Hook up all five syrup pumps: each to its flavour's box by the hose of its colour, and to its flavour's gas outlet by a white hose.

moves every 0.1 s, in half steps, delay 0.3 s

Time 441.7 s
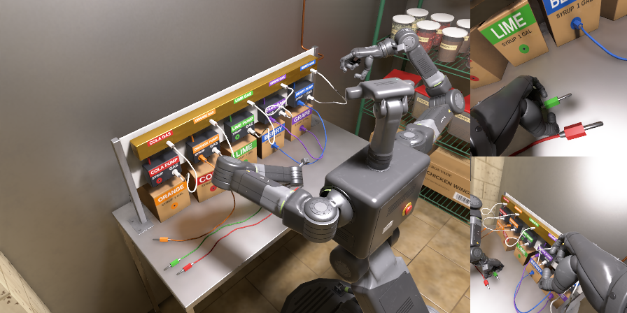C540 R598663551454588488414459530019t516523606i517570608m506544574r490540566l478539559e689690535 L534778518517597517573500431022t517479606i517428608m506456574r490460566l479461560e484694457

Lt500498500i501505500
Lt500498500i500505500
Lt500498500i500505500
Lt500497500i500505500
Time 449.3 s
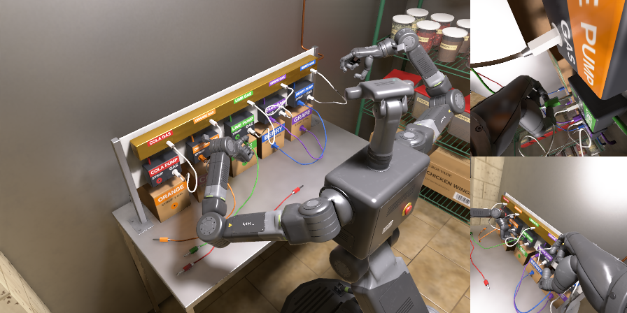C540 R598663551454588488414459530019t516523606i517570608m506544574r490540566l478539559e689689535 L502724535557504582504400502003t517467607i518442608m506455563r490457556l478458551e473723422

L493498505
L494496504
L495498502
hold
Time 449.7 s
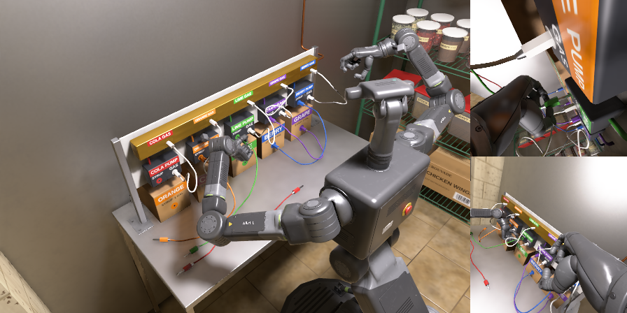C540 R598663551454588488414459530019t516523606i517570608m506544574r490540566l478539559e689689535 L501724536557504582504400502003t517467606i518442608m506455563r490457556l478458551e474723424

L499498497
hold
hold
hold
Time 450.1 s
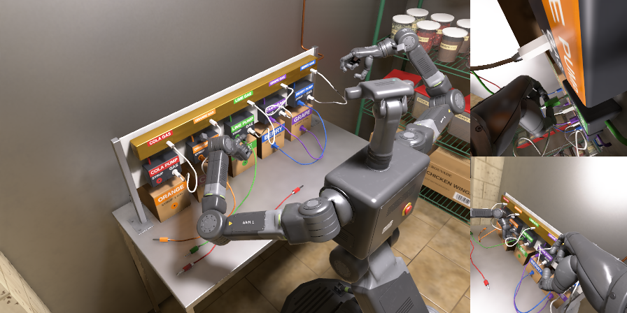C540 R598663551454588488414459530019t516523606i517570608m506544574r490540566l478539559e689689535 L500724537557504582504400502003t518467606i518442608m506455563r490457556l478458551e474723424

hold
L500498496
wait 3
L495496502t502483488i504516490
L492494507t503476482i505523484
L490492511t503475481i506524483
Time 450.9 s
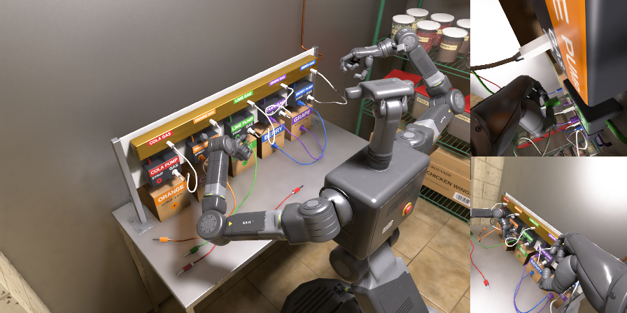C540 R598663551454588488414459530019t516523606i517570608m506544574r490540566l478539559e689689535 L500724537557504582504400502003t518467606i518442608m506455563r490457556l478458551e474723424

L487494511t503474481i506526482
L485494512502500501500
L481494515
L483494516
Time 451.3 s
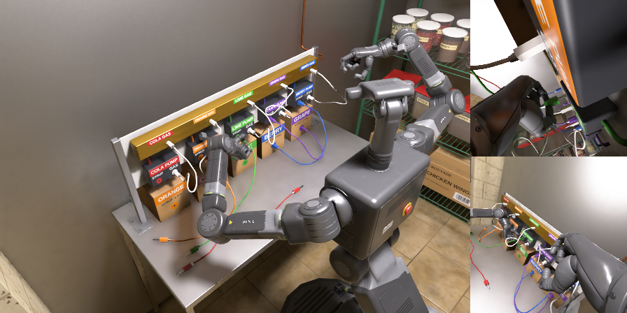C540 R598663551454588488414459530019t516523606i517570608m506544574r490540566l478539559e689689535 L500724538557504582504400503002t518465605i518441608m506455563r490457556l478458551e474722425

L481494515
L478494516
L475494518t505476484i507528479
hold
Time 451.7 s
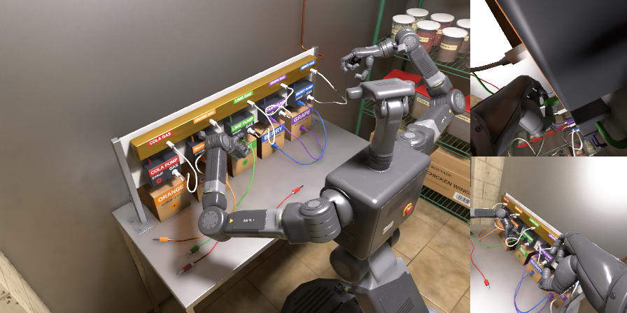C540 R599663551454588488414459530019t516523606i517570608m506544574r490540566l478539559e689689535 L498723540557504582504400503001t517464605i518440608m506455563r490457556l478458551e474722427

hold
hold
hold
L480494512
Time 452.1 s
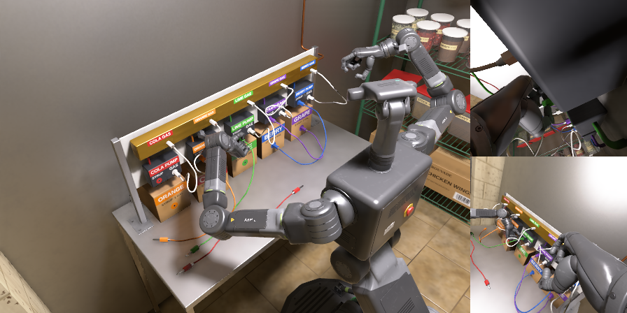C540 R599663550454588488414459530019t516523606i517570608m506544574r490540566l478539559e689690535 L498723540558504582503400503001t515463604i518440609m506455563r490457556l478458551e475721429

hold
L487494504
L487494504
L485494508
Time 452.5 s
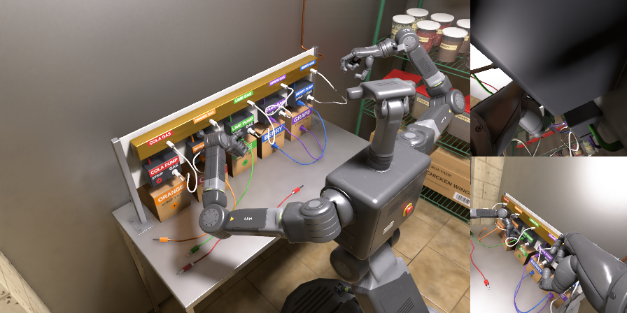C540 R598663551454588488414459530019t516523606i517570608m506544574r490540566l478539559e689690535 L497723542557504582503400503001t516463604i518440609m506455563r490457556l478458551e475721429

L480494512
L479494514
L478494516
hold
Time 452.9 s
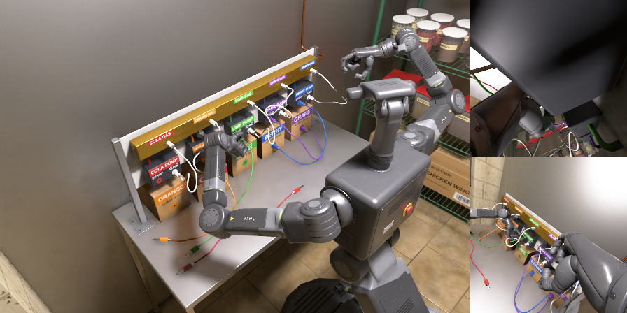C540 R599663551454588488414459530019t516523606i517570608m506544574r490540566l478539559e689690535 L497723542557504582504400503001t516463604i518440609m506455563r490457556l478458551e475721429

hold
hold
L485496503
L490498497
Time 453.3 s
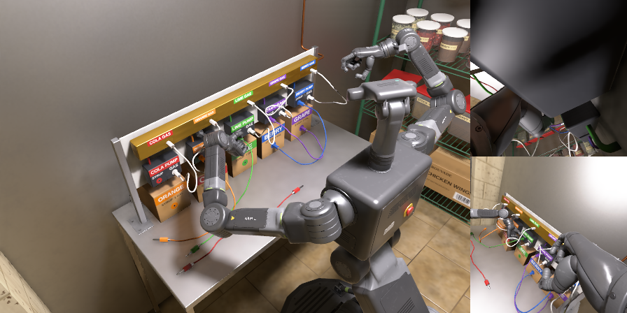C540 R599663550454588488414459530019t516523606i517570608m506544574r490540566l478539559e689690535 L496723543557504582503400503001t515463604i518440609m506455563r490457556l478458551e475721431

L495498493
L498500490
L498500490
hold
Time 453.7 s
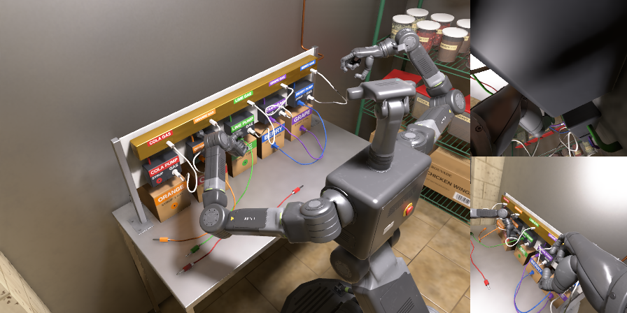C540 R599663551454588488414459530019t516523606i517570608m506544574r490540566l478539559e689690535 L497723542557504582504400502001t516464604i518440609m506455563r490457556l478458551e475721430

hold
Lt503477486i506527480
L498498495t501488494i503515492
L497498496t501500500i500501500
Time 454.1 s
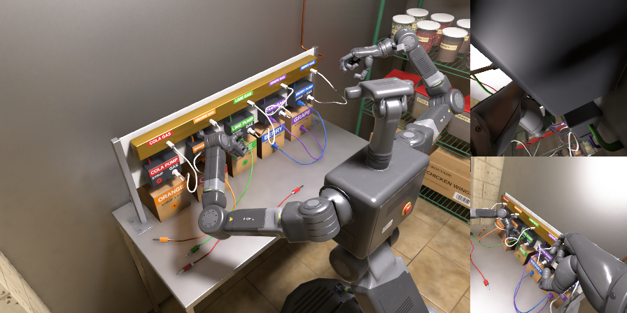C540 R598663551454588488414459530019t516523606i517570608m506544574r490540566l478539559e689689535 L497723542557504582504400502001t517464604i518440609m506455563r490457556l478458551e474722428

L499498497t501501500i500499500
L499498497t500501499i499499499
L499500493500498500500t500502500i500499499
L497500485t500503501i500498499
L496498473t499510501i499492499m500501505r500501502l500500502
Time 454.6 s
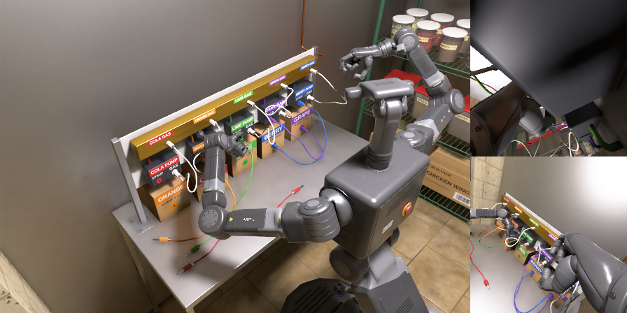C540 R598663551454588488414459530019t516523606i517570608m506544574r490540566l478539559e689690535 L496723542557504582504400502004t517466606i518438610m506455563r490457556l478458551e475722429

L496496464t500511501i499491498m500501506r500502506l501502505e490496468
L499496459t500506501i499495499m500500507r500502504l501503506
L505498455t500501500m500500506r500503504l500501503
L516498456i500501500m500500505r500502504l500500502
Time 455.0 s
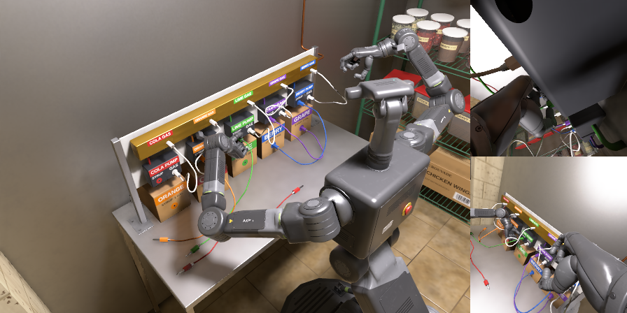C540 R598663551454588488414459530019t516523606i517570608m506544574r490540566l478539559e689689535 L496724539556504583504400502010t517470606i517435609m506456564r490457556l478458551e474722426

L523496460l500500502
L526496462m500500502
L529498461r500499502
L532498456l500500501
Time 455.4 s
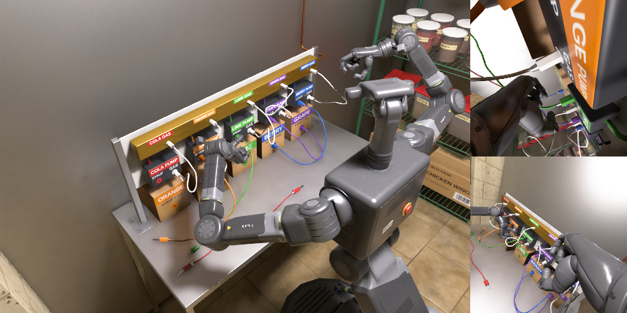C540 R598663551454588488414459530019t516523606i517570608m506544574r490540566l478539559e690689535 L497724532556504583504400502019t517477607i517429608m506456572r490460561l478460556e472722418

R497498496499500497500 L535496449
R495500493496502495500 L536494444
R490504488491506491500 L537492441l501501501
R483512476485510486500 L536492440
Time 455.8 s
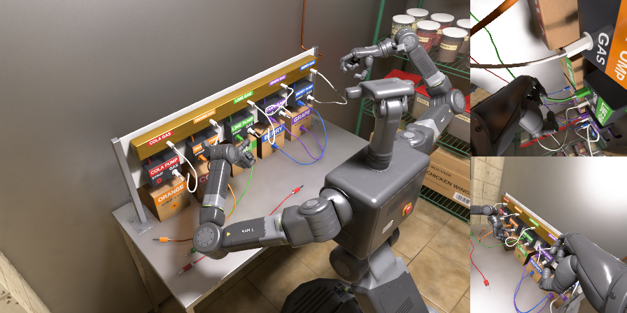C540 R598663551454588488414459530019t516523606i517570608m506544574r490540566l478539559e690689535 L504723523556504583504400502018t517476606i517430608m506456574r490460565l478460558e471723410

R473520461481510479500 L537490438
R461530449478512477500 L533488436500502500500
R452538440476514476500 L533484432501504503500
R446544434474514476500 L530480425504508509500
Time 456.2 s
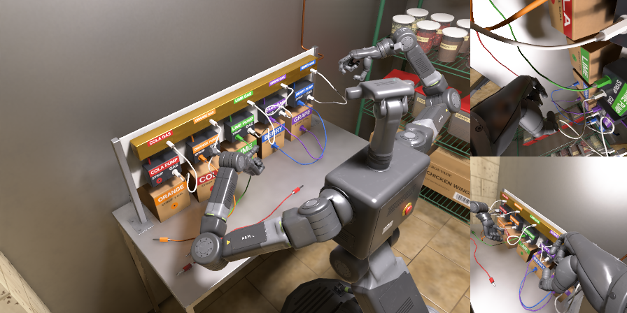C540 R597664550458589485413464534019t516523606i517570608m506544574r490540566l478539559e686690538 L511722512556504583504400502018t517476606i517430608m506456574r490460566l479461559e471722400

R443550432474514476500e441488535 L527472422507512517500e501456428
R441552431476514476500 L518468421508516524500
R440552433476514476500 L511462427510518528500
R437554434476514476500 L502462436511520531500
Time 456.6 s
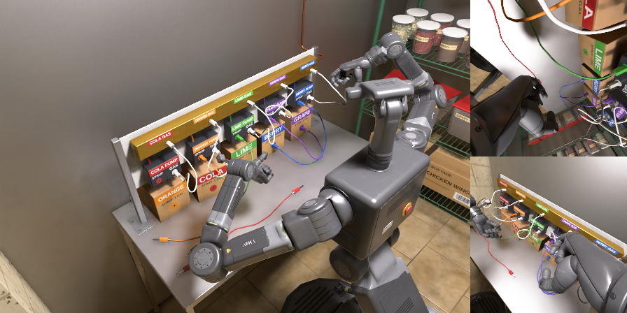C540 R588672536472592472413488548019t516523606i517570608m506544574r490540566l478539559e676689546 L519719496558505581507400501018t517476606i517430608m506456574r490460566l479461560e471718388

R435558435476514476500 L495460444513522531500
R435558438476514476500 L489460452511522531500
R435560438478514477500 L486460457510522532500
R436560440484514483500 L483462464510520532500
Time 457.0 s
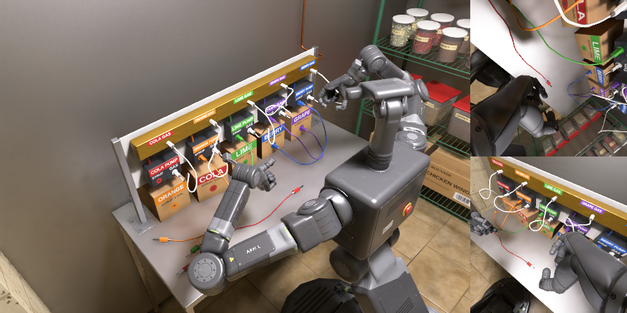C540 R576684522485589458418512556019t516523606i517570608m506544574r490540566l478539559e661687553 L522712481566511575526404492018t517476606i517430608m506456574r490460566l479461560e473707373

R435560439490516488500 L479460467513520531500
R436560440503518495500 L477460470513520531500
R436558440512518499500 L475462474513520531500
R435558442517518502500 L475462478511520531500
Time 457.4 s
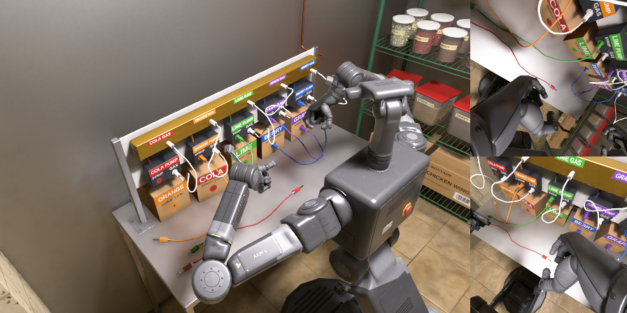C540 R563696508494584446428533560019t516523606i517570608m506544574r490540566l478539559e642687557 L519704471572522565545413479018t517476606i517430608m506456574r490460566l479461560e477697363

R434558444517518502500e387482480 L474462480510520532500
R435560446517520502500 L473464482510520532500
R435560446518520500500 L472464484512522533500
R434560448518520500500 L472462484513520531500
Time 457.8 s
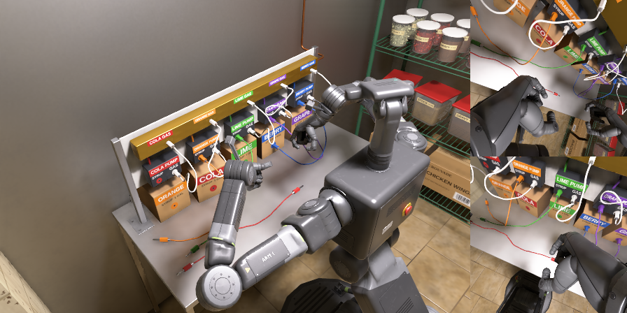C540 R549709495489587452437531571019t516523606i517570608m506544574r490540566l478539559e620685557 L514697464575534557560428464018t517476606i517430608m506456574r490460566l479461560e482690355

R432562449519520503500e387472435 L472462485511520531500
R431564451519522503500e393472424 L473464486510520532500
R433560456520522501500e397488416 L472464488510520532500
R438558459520522501500e404518415 L471464490512520533500
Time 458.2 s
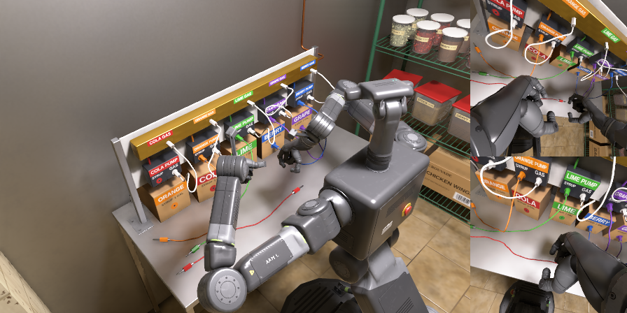C540 R534723484484592465447521582019t516523606i517570608m506544574r490540566l478539559e595683548 L508690460573547550568447449018t517476606i517430608m506456574r490460566l479461560e484688352

R446550465520520501500e419532418 L472464493513520531500
R466532478515516501500 L474466493511520531500
R483516489511512501500 L472466493510520532500e495502506
R496502500505506503500 L474466493512520533500e499498502
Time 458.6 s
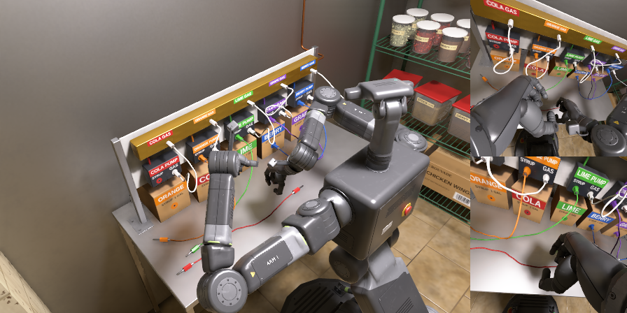C540 R520736475479596482461508592019t516523606i517570608m506544574r490540566l478539559e573681531 L501683457567560544570468436018t517476606i517430608m506456574r490460566l479461560e484688352

L474464493512520533500e498500504
L474466493510520532500
L473468495510520532500
L473472495511520531500
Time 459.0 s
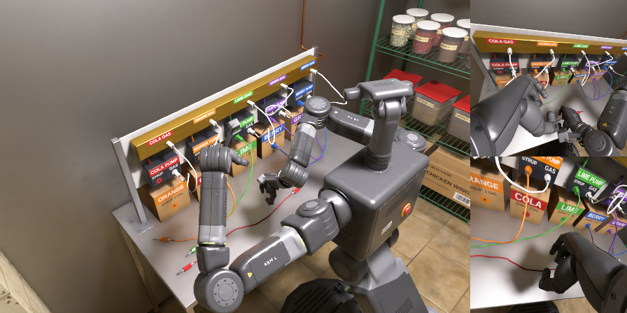C540 R514741472477597492469500595019t516523606i517570608m506544574r490540566l478539559e566684522 L494677454558571540564490424018t517476606i517430608m506456574r490460566l479461560e482689354

L476470494511520531500
L478470495513520531500
L479474496512520533500
L479476496510520532500
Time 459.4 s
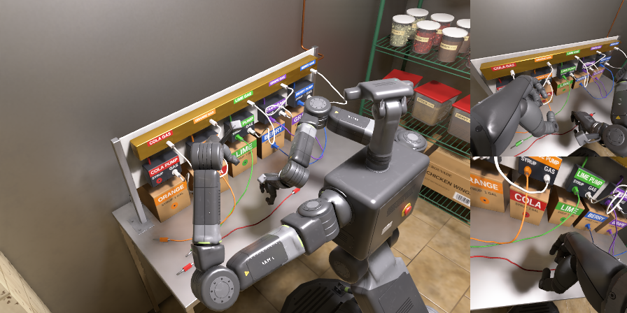C540 R514741472477597492469500595019t516523606i517570608m506544574r490540566l478539559e566684522 L488671452547580538553510416018t517476606i517430608m506456574r490460566l479461560e480691358

L482476495510520532500
L486480497511518531500
L490486497510516528500
L496490500508512520500
